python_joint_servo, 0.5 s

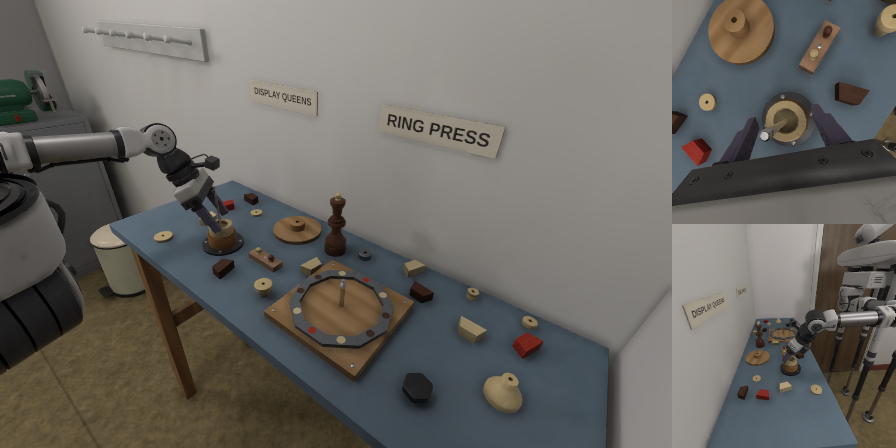R joints -90 96 93 109 66 64 45, 684 192 78, 25 -39 -88, -84 -54 -1, 74. Torso joints 645. Base. Camera 189 -365 498, 77 36 -52, 45 -89 5
arm.servo_j([-1.571, 1.684, 1.626, 1.894, 1.148, 1.116, 0.783])
arm.gripper.move(0.074)
torso.move(0.645)
base.move(0.000, 0.000, 0.000)

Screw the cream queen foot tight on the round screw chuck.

arm.servo_j([-1.606, 1.737, 1.702, 2.003, 1.286, 0.930, 0.415])
arm.gripper.move(0.034)
